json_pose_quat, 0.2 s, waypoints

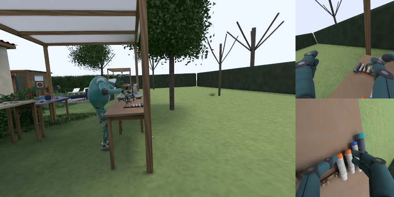R 463 -370 851, 63 2 -78, 75 -28 60, 33, tips 0 -26 146, 12 25 147, -12 25 147. L 448 19 1263, 54 -84 -7, -82 -51 -25, 126, tips 0 75 145, 12 -74 147, -12 -74 147. Base. Camera 113 -2589 1172, 26 96 -13, 96 -27 -4
{"right": {"position": [0.463, -0.370, 0.851], "rotation": [0.190, 0.753, 0.567, 0.274], "gripper": 0.033, "thumb": [0.000, -0.026, 0.146], "index": [0.012, 0.025, 0.147], "middle": [-0.012, 0.025, 0.147]}, "left": {"position": [0.448, 0.019, 1.263], "rotation": [0.247, 0.592, -0.430, 0.636], "gripper": 0.126, "thumb": [0.000, 0.075, 0.145], "index": [0.012, -0.074, 0.147], "middle": [-0.012, -0.074, 0.147]}, "base": [0.000, 0.000, 0.000]}

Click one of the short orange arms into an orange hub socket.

{"right": {"position": [0.454, -0.403, 0.844], "rotation": [0.224, 0.726, 0.612, 0.219], "thumb": [0.000, -0.025, 0.145], "index": [0.012, 0.024, 0.146], "middle": [-0.012, 0.024, 0.147]}}
